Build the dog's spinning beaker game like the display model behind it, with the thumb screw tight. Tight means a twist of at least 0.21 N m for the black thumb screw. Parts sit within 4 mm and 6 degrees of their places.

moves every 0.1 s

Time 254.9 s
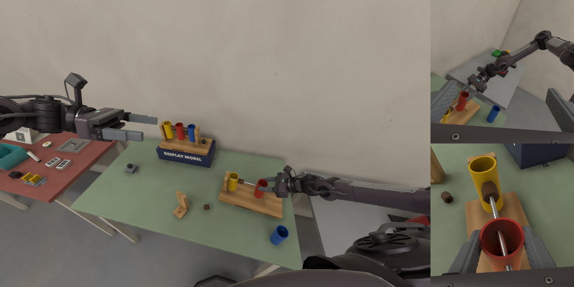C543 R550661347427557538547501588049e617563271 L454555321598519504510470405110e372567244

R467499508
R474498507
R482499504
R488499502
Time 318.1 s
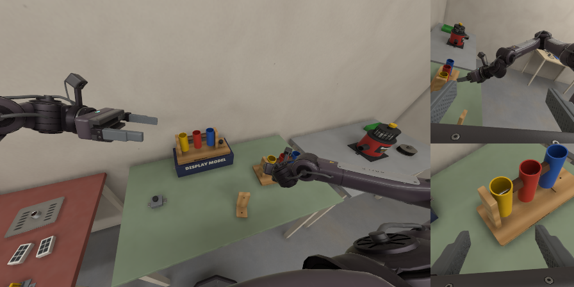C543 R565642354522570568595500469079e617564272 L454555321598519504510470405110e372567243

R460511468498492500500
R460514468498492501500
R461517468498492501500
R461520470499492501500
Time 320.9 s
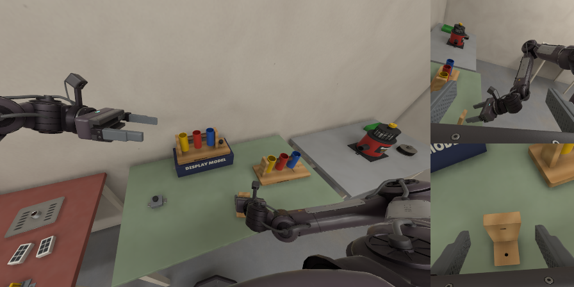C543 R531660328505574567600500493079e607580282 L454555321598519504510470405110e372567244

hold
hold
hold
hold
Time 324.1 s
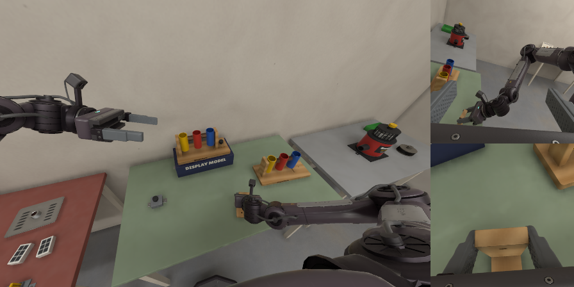C543 R531672337504575566600500494056e605586282 L454555321598519504510470405110e372567243

hold
hold
hold
R500499499
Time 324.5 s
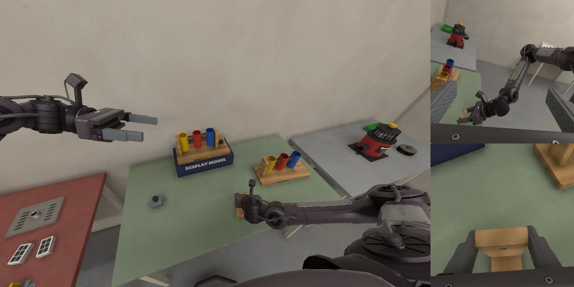C543 R531672337504575566600500494056e605586282 L454555321598519504510470405110e372567243

hold
hold
hold
hold
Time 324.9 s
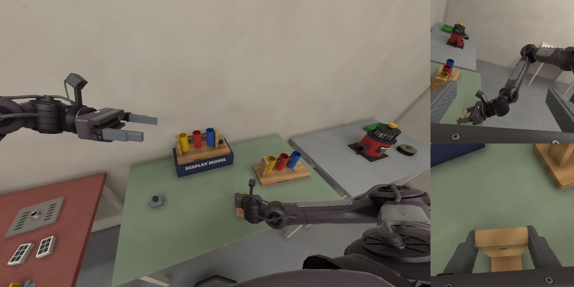C543 R531672338504575566600500494056e605586282 L454555321598519504510470405110e372567243

hold
hold
hold
hold
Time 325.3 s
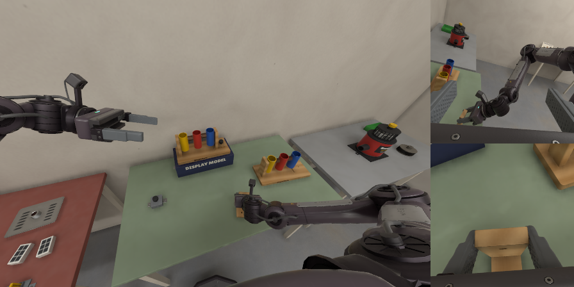C543 R531672338504575566600500494056e605586282 L454555321598519504510470405110e372567243

hold
hold
hold
hold
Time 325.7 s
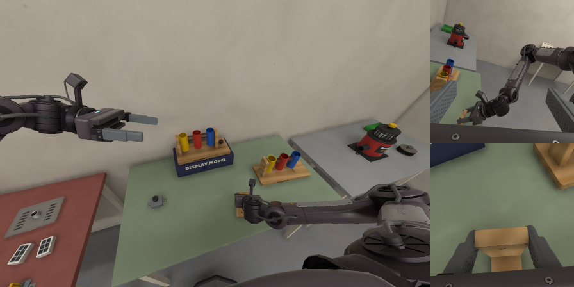C543 R531672338504575566600500494056e605586282 L454555321598519504510470405110e372567243

hold
hold
hold
hold
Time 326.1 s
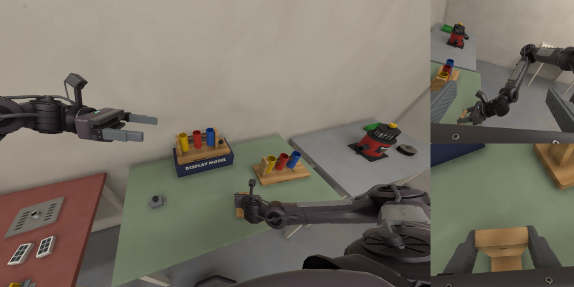C543 R531672338504575566600500494056e605586282 L454555321598519504510470405110e372567243

hold
hold
hold
hold
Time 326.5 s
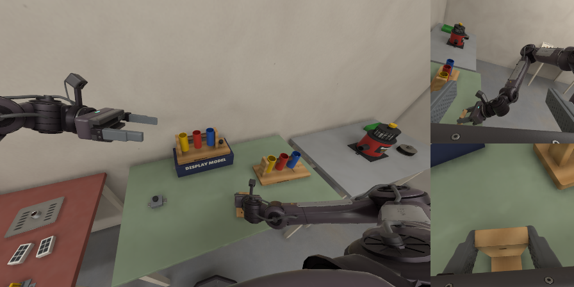C543 R531672338504575566600500494056e605586282 L454555321598519504510470405110e372567243

hold
hold
hold
hold
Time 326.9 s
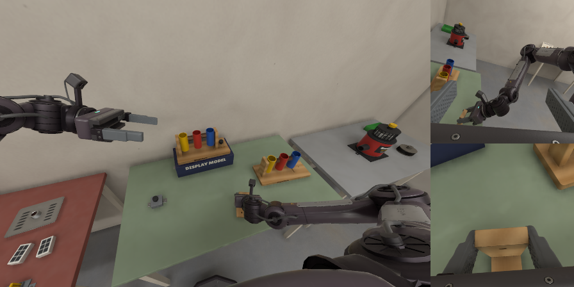C543 R531672338504575566600500494056e605586282 L454555321598519504510470405110e372567243

hold
hold
hold
R500493499
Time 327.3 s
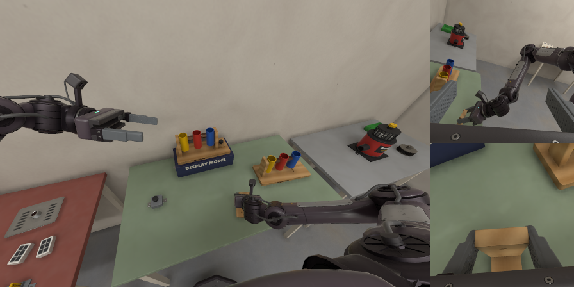C543 R531672338504575566600500494056e605586282 L454555321598519504510470405110e372567243

R500486499
R500475498
R500466498
R500461498
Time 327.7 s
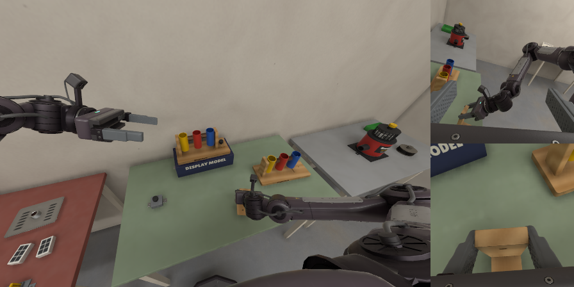C543 R531662338504575566600500494056e608582279 L454555321598519504510470405110e372567243

R500463498
R501472499
R502483499
R501492500
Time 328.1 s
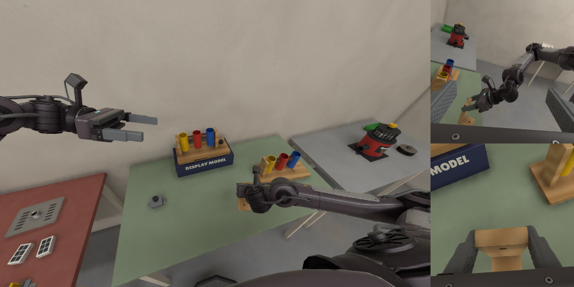C543 R532649337504575566600500494056e610582276 L454555321598519504510470405110e372567244

hold
hold
hold
hold
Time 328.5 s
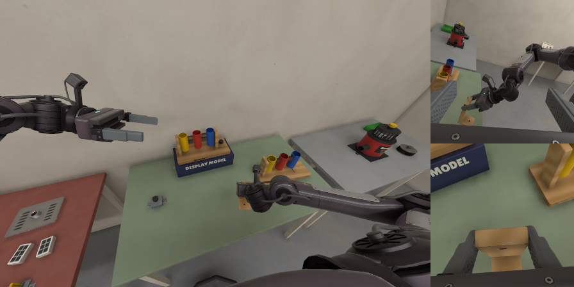C543 R532649338504575566600500494056e610583275 L454555321598519504510470405110e372567243

hold
hold
hold
B500498501
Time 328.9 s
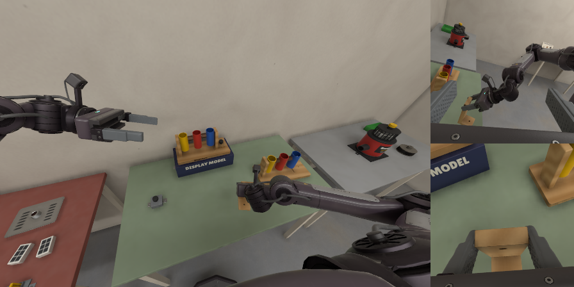C543 R531649338504575566600500494056e610583275 L454555321598519504510470405110e372567243

B499493502
B498486503
B497479505
B497474507
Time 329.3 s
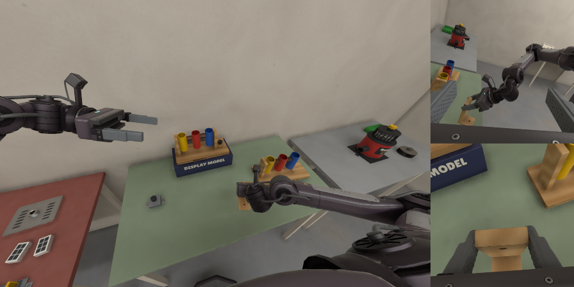C543 R532649338505575567600499494056e611583275 L455555321598518504510470405110e373567244

B496468508
R502500499 B496463509
B495458511
B495454512
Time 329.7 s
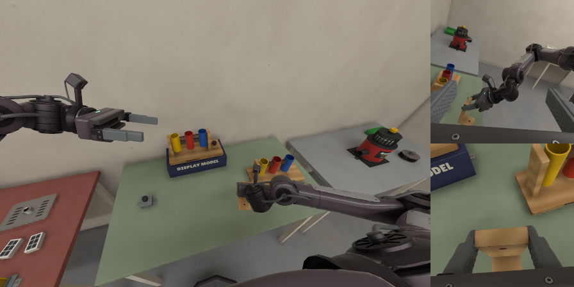C543 R532649338505575566600500494056e612583276 L455555321598519504510470405110e375567243

B494450513
B494446514
B493443515
B493441515
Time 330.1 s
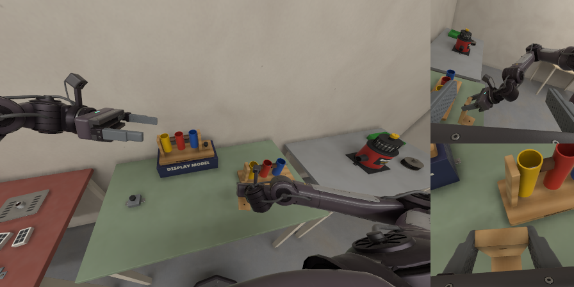C543 R532649338505575566600500494056e613583277 L454555321598519504510470405110e376567243

B493439516
B493436517
B493436517
B493436517
